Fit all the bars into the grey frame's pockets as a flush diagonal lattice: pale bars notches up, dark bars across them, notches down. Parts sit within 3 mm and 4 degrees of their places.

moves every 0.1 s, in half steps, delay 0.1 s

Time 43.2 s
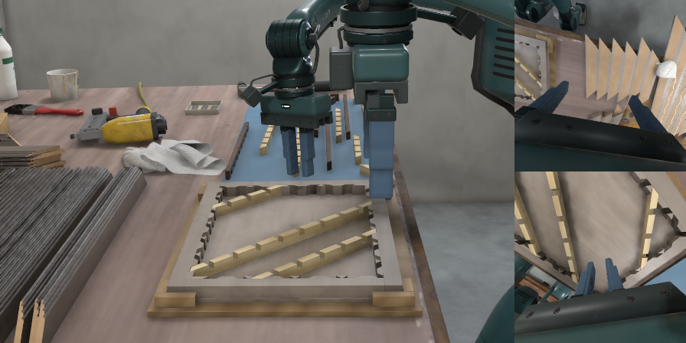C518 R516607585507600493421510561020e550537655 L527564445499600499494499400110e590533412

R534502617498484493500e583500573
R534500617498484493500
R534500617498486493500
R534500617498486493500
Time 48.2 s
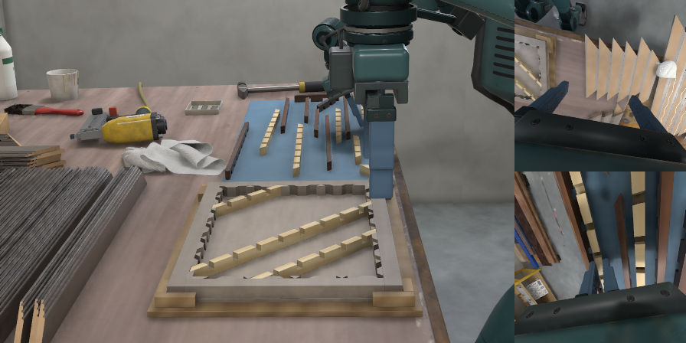C518 R556623715537593498407537505011e595545679 L527564445499600499494499400110e590533412

R497500500502500534500
R494502501502500534500
R494502501502500534500
R496502499501502531500
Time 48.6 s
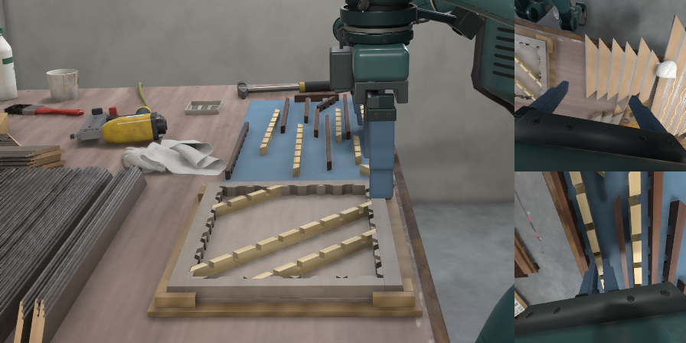C518 R555623715512599499401512506011e608544680 L527564445499600499494499400110e590533412

R497500500500502520500
R500500500500500507510
R500500500500500500507
hold
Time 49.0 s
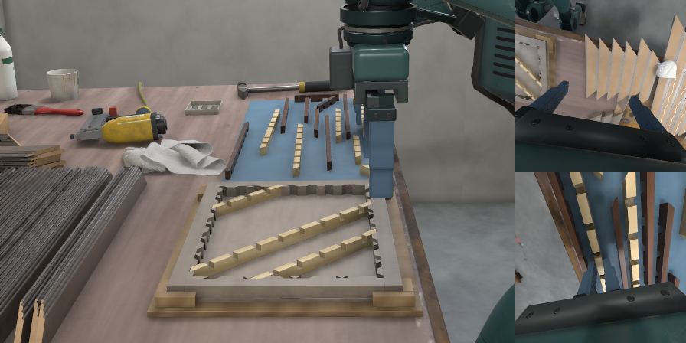C518 R554623715500600500400500506018e616544679 L527564445499600499494499400110e590533412

hold
R500502500
R500506500
R500510500
R500510500
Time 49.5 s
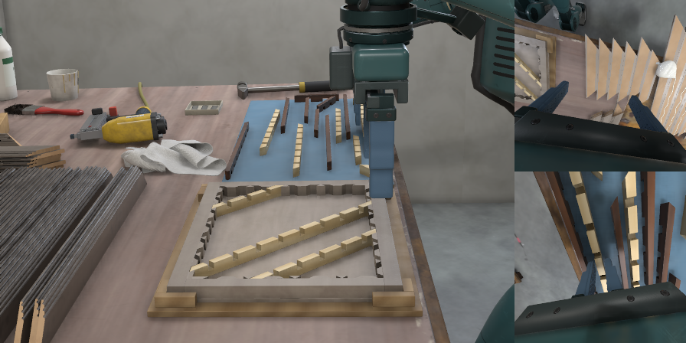C518 R554623715500600500400500507018e616544679 L527564445499600499494499400110e590533412

R500506500
hold
R500502500500500500482
hold
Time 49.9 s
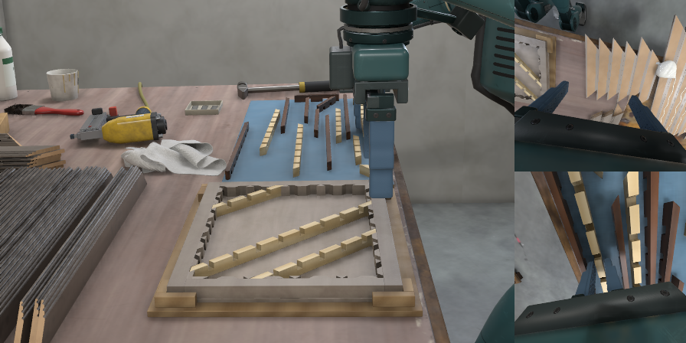C518 R554625715501600500400501507018e615544680 L527564445499600499494499400110e590533412

R500500500
hold
R500496500
R500480500e510504497
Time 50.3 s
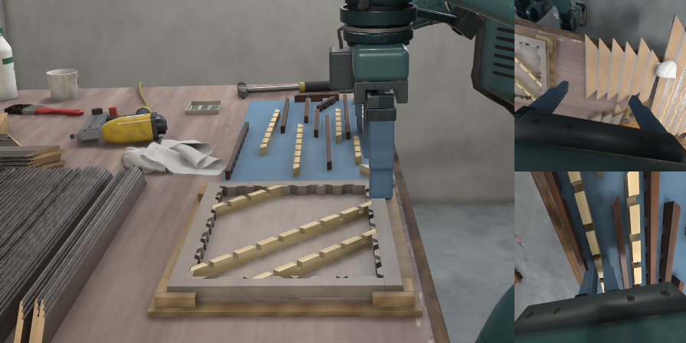C518 R554625715501600500400501507011e615544680 L527564445499600499494499400110e590533412

R498460496e516508495
R495436476500504500500
R488422450498508499500
R476438419500512497500
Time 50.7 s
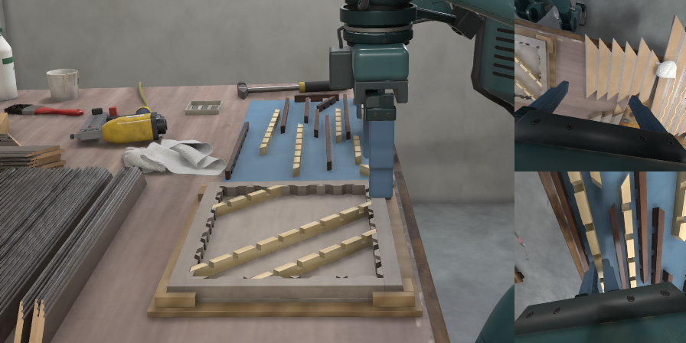C518 R554616713500600500400500508011e619545679 L527564445499600499494499400110e590533412

R467468392500516497500
R464488379498518496500
R462496375498518496500
R462500375498518496500
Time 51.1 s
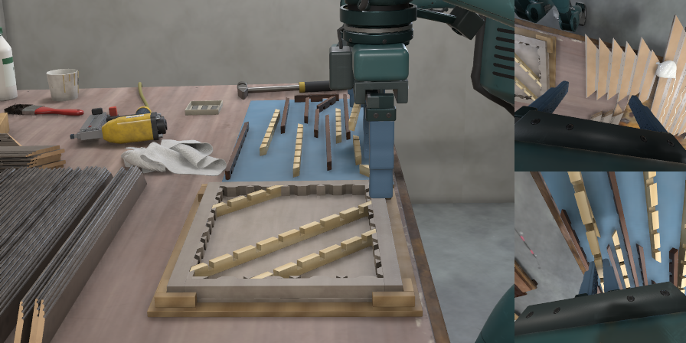C518 R548607692502600500402502519011e620545679 L527564445499600499494499400110e590533412

R463502374498518496500
R463502374498518496500
R462502375497518498500
R462500375497518498500
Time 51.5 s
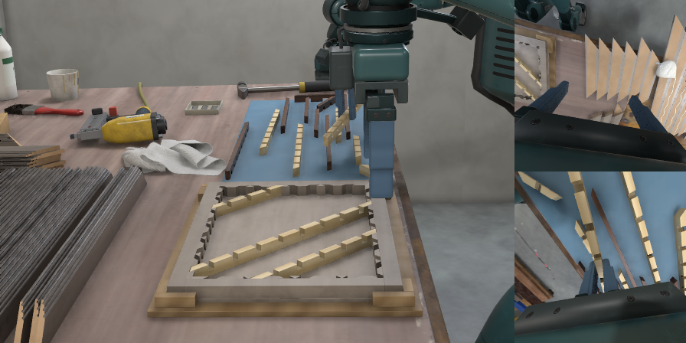C518 R540607665506600499405505532011e610544680 L527564445499600499494499400110e590533412

R463500377497518498500e412488493 Le499500502
R463500377497518498500
R463498377497518498500
R464502375495518496500
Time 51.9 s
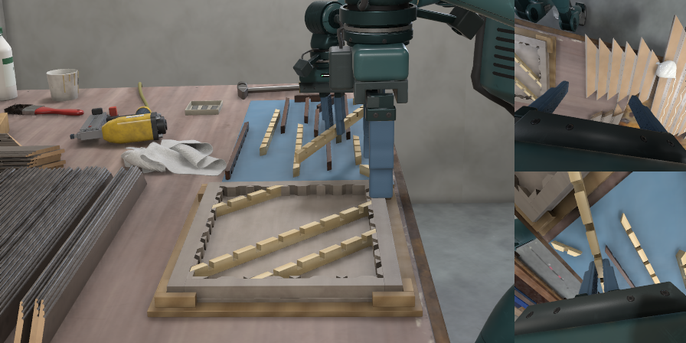C518 R532607638507600497411508544011e591542679 L527564445499600499494499400110e590533412

R462500375495518496500
R462500375497518498500e395494450
R463500377497518498500e399494441
R463500377497520498500e402494428
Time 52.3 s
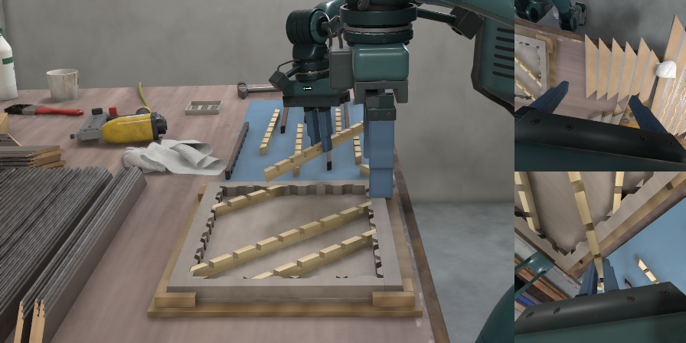C518 R523608607510599493419512557011e562540666 L527564445499600499494499400110e590533412

R463500377497520498500
R462500375497518498500
R462500378496518499500
R467506392496516499500
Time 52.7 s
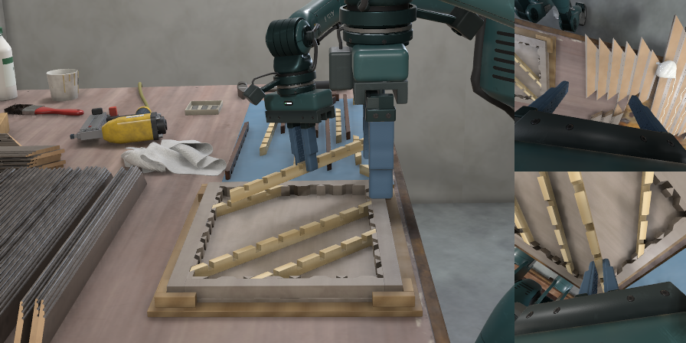C518 R516608583512599491427515567011e547540652 L527564445499600499494499400110e590533412

R472512408497514500500
R480516437497508500500
R490518467497504500500
R496522489
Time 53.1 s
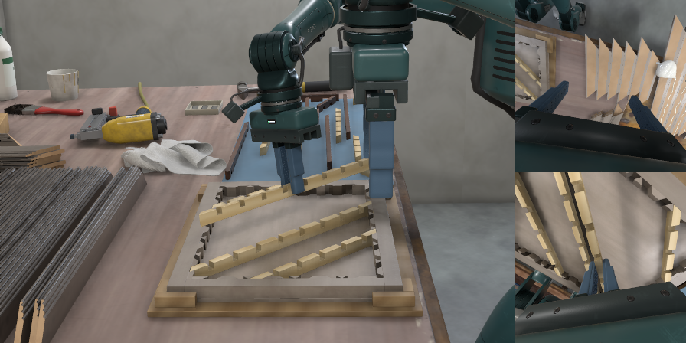C518 R510610563512599488434517573011e537543636 L527564445499600499494499400110e590533412

R497522498
R499518502
R502514501
R500510500
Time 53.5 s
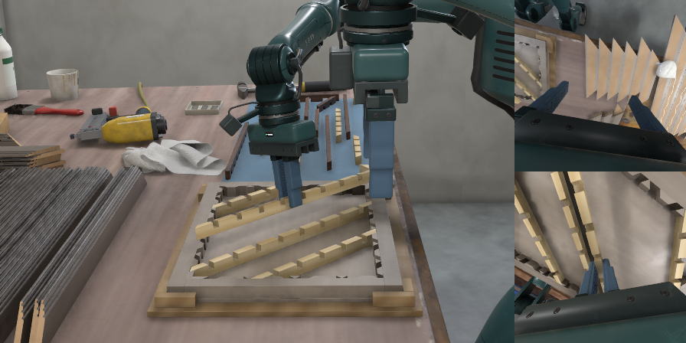C518 R510614561511598487435517574011e536545635 L527564445499600499494499400110e590533412

R500506500
hold
hold
hold
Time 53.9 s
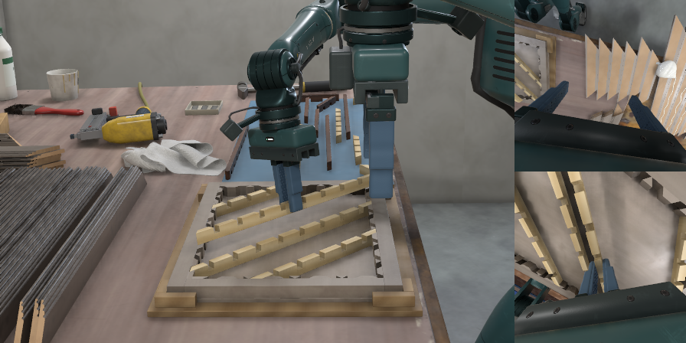C518 R510616562511598487435517574011e536546635 L527564445499600499494499400110e590533412

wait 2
R497508500501502498500
R496516502
R497518500
R497514500
R497508500
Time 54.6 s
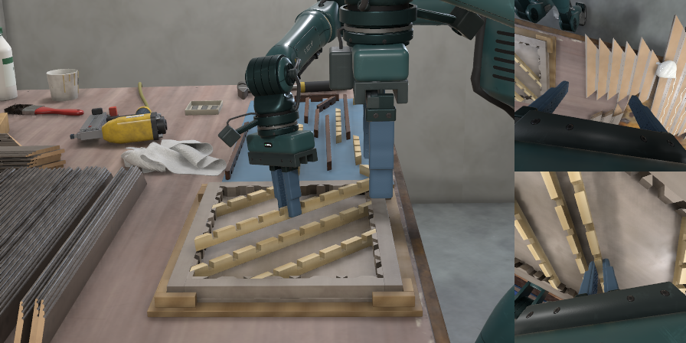C518 R509619562512598487435517574011e536548634 L527564445499600499494499400110e590533412

R496506502
R497506508502500501500
R497506510506502505500
R498504509511502508500
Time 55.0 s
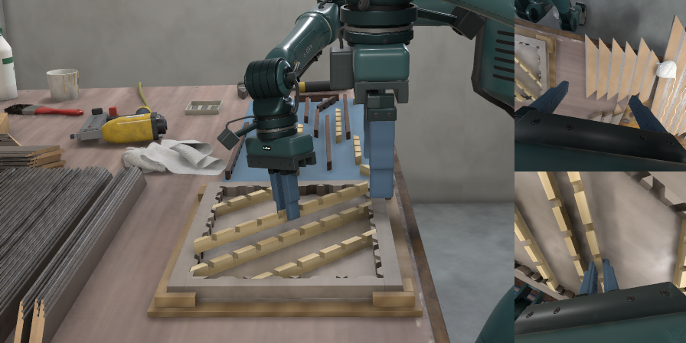C518 R509620562512599487435517574011e536548634 L527564445499600499494499400110e590533412

R498504503513500512500
R499508502516500512500
R500512500514500511500
R500514500508500506500
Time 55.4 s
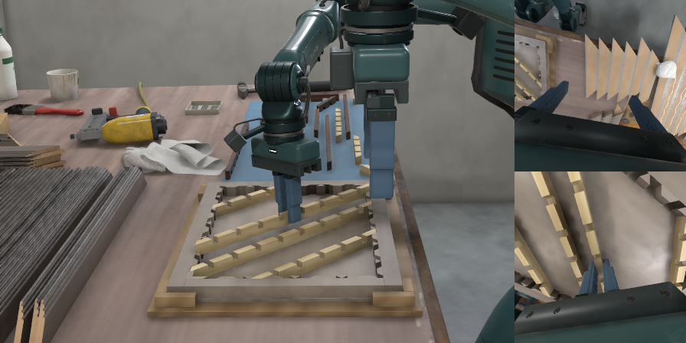C518 R509621563503600498434504575011e534546631 L527564445499600499494499400110e590533412

R500512500
R500508500
hold
hold
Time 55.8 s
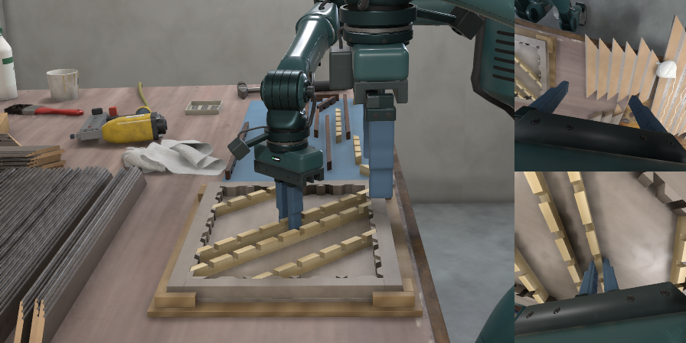C518 R509623563502600500434501575011e534546630 L527564445499600499494499400110e590533412

R500502500500500500510
R500502500500500500509
hold
hold
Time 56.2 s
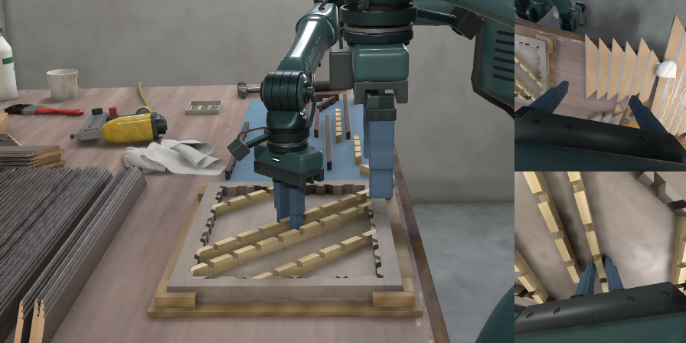C518 R509624563502600500434501575020e534547630 L527564445499600499494499400110e590533412

R500490500
R500472500
R502448511499498502500
R504426531500494500503
R504426561500488500500
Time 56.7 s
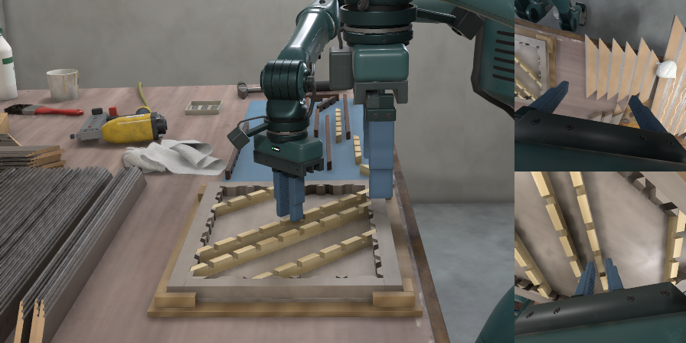C518 R509618564501600500434501575020e535543632 L527565445499600499494499400110e590533412

R505448592500482500500
R509474614501478498500
R508490622501476498500e564488584
R508498622501474498500
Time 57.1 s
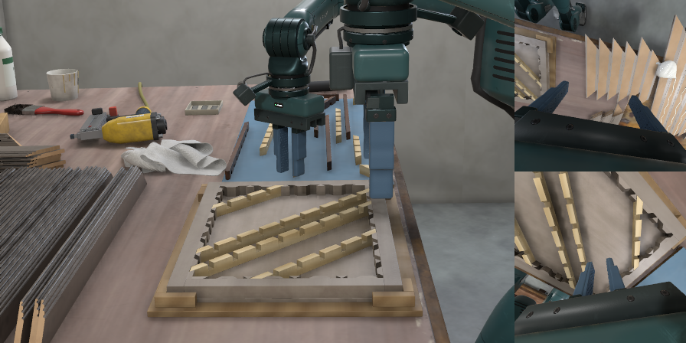C518 R510606582501600500425501566023e544538648 L527564445499600499494499400110e590534412

R508500619500474500500
R508500622502476501500
R508500622503476500500
R508500622501474498500
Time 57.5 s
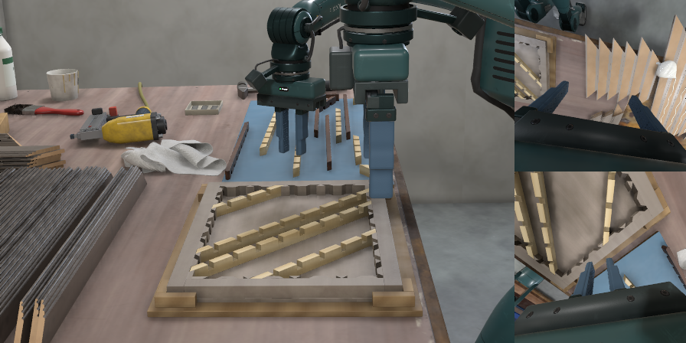C518 R512606612500600500413500549023e565538668 L527564445499600499494499400110e590534412

R508500622501474498500
R508500622501476498500
R508500622503476500500e565500527
R509500620502476501500
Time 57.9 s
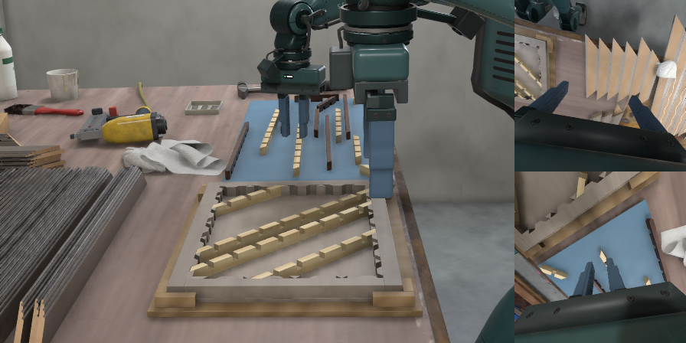C518 R513605635501600500406501534023e577540674 L527564445499600499494499400110e590534412

R508498619500474500500
R509500614501476498500
R507502600501478498500
R504504578500484500500
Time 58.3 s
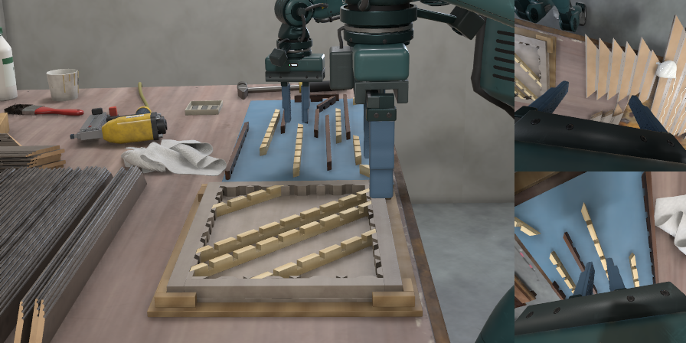C518 R515605661500600500401500516023e588541678 L527564445499600499494499400110e590534412

R504506551502490501500
R502512527502494501500
R500518510
R499520502
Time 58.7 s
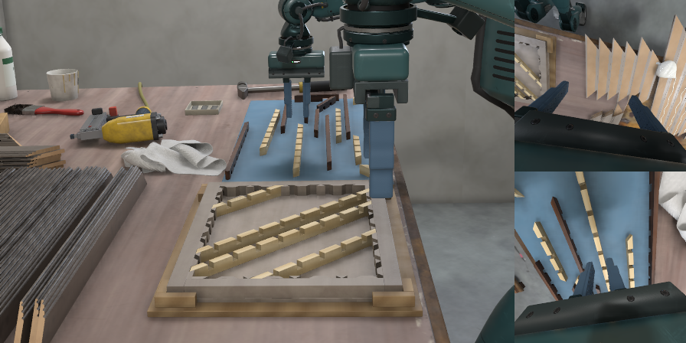C518 R516607673500600500400500507023e590542678 L527564445499600499494499400110e590533412

R498516499
R500512500
R500506500
R500504500
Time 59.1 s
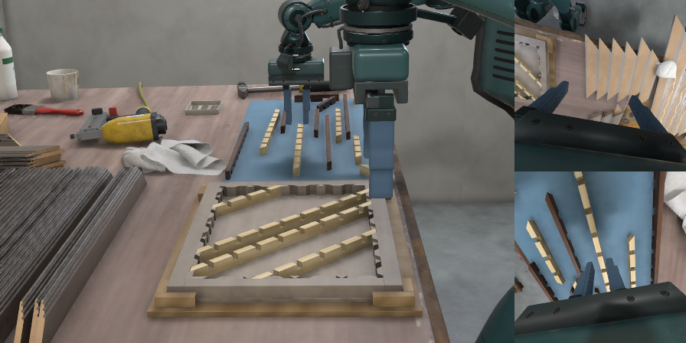C518 R516611674500600500400500507023e590543678 L527564445499600499494499400110e590533412

hold
hold
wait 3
R500508497
R501518496498500499500
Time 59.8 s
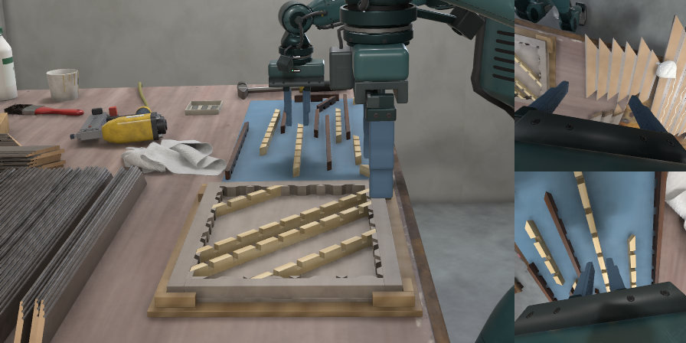C518 R516611674500600500400500507023e590543678 L527564445499600499494499400110e590533412

R502530497
R501538498498498499500
R500544500
R500544500
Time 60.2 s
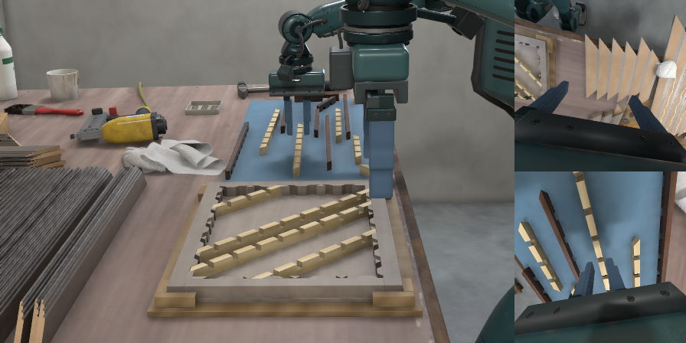C518 R516617673501600499400501507023e588544678 L527564445499600499494499400110e590533412

R500534500
R500520500
hold
R500502500500500500477
